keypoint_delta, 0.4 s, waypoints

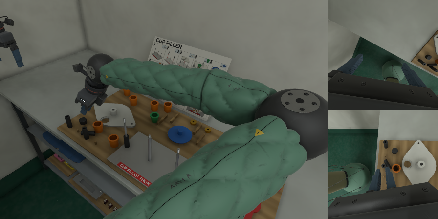R -262 482 592, -44 88 16, 34 0 94, 14. L -624 408 799, 0 100 0, 94 0 -33, 110. Base. Camera 647, 3 62 78, 100 -4 0

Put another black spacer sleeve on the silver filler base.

R479548505493501477509500522 L499501501 B500500500
